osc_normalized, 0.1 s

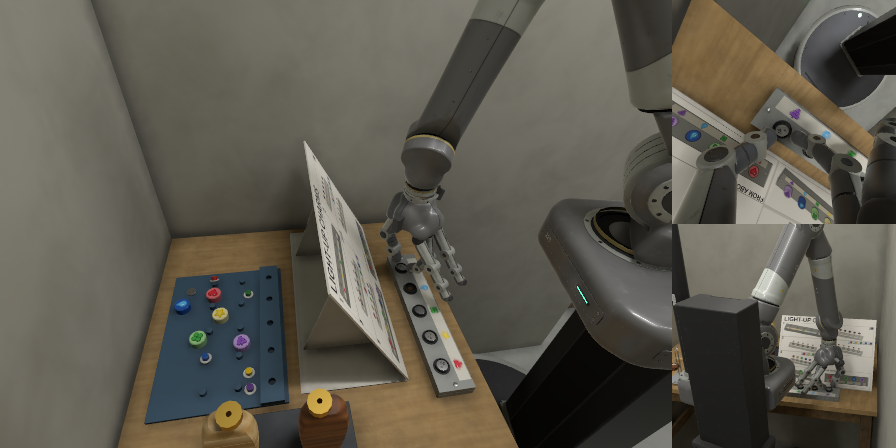R 377 -131 875, 0 0 -100, -74 68 1, 18, tips 0 -22 176, 30 122 159, 0 19 178, -30 125 157. Base. Camera 522 451 1451, 2 -77 -64, -100 -5 4

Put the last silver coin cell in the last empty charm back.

[0.015, 0.003, 0.052, 0.000, 0.000, 0.000, 0.83, 0.000, 0.000, 0.000, 0.000, 0.000, 0.000, 0.000, 0.000, 0.000, 0.000, 0.000, 0.000, 0.000, 0.000, 0.000]
